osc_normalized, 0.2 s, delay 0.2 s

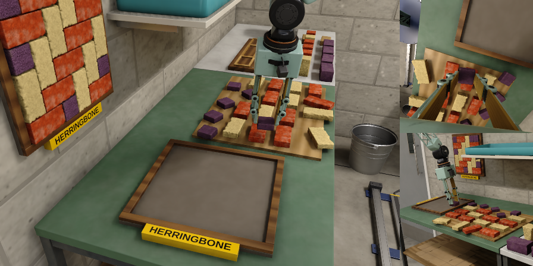R 723 -115 113, 6 -16 -98, 98 19 3, 51. Base. Camera 621 846 622, 27 -81 -52, -95 -32 1

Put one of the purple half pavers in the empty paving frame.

[-0.056, 0.260, -0.045, -0.001, 0.006, -0.075, 0.55, 0.000, 0.000, 0.000]
